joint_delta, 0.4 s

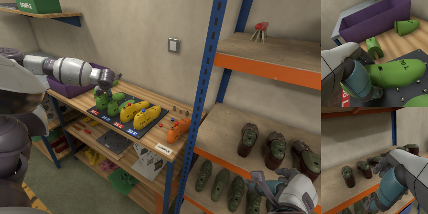R joints 72 80 -36 131 -132 49 -86, 689 -281 1082, 39 58 -72, 90 -38 19, 80, tips 21 8 153, 30 108 155, 6 108 154. L joints 67 96 -50 121 57 -100 147, 498 659 903, 19 8 -98, 42 -91 0, 52, tips 21 -21 153, 31 -95 154, 6 -94 154. Torso joints 390. Base. Camera 268 -335 1514, 47 68 -57, 84 -54 4

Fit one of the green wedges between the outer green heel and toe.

R500499500500500501500501t500500500i500500500m500500500 L499500499498500503501501t499500500i500499500m500499500 B500500500
